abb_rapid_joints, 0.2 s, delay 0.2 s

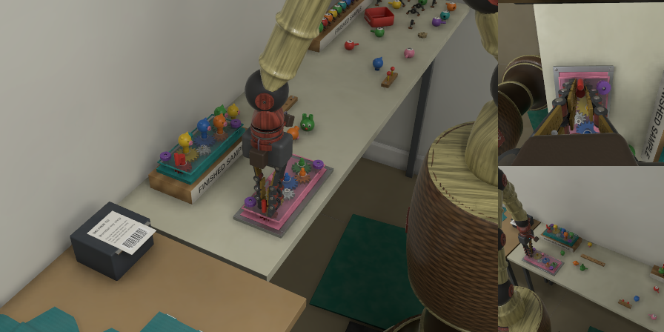R joints -12 26 12 119 3 22 -68, 506 125 48, 0 0 -100, 98 -22 0, 16. Torso joints 214. Base. Camera 247 1080 931, 23 -75 -62, -96 -28 -2
MoveAbsJ [-12.0,26.2,11.6,119.4,3.4,21.7,-68.4], vmax, fine, tool0;
g_MoveTo 15.7;
Set_torso [213.6];
Set_base [0.0,0.0,0.0];

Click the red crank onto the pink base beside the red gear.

MoveAbsJ [-11.9,26.1,11.6,119.6,3.3,21.5,-68.3], vmax, fine, tool0;
g_MoveTo 28.6;
Set_base [-0.1,0.0,0.0];
